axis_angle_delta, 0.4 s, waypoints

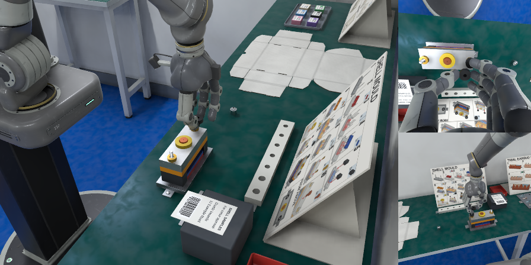R 493 117 143, -1 7 -100, -7 99 7, 23, tips 0 -23 176, 30 19 178, 0 23 179, -30 19 178. Camera 870 -525 670, -40 68 -61, 88 47 -5

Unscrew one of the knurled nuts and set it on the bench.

position: 0.3 5.8 0.0; rotation: 0.01 0.00 -1.00 34.9; gripper: 0.8; thumb: 0.0 0.6 -0.2; index: 0.0 -0.1 -0.1; middle: 0.0 -0.7 -0.2; ring: 0.0 -0.1 -0.1
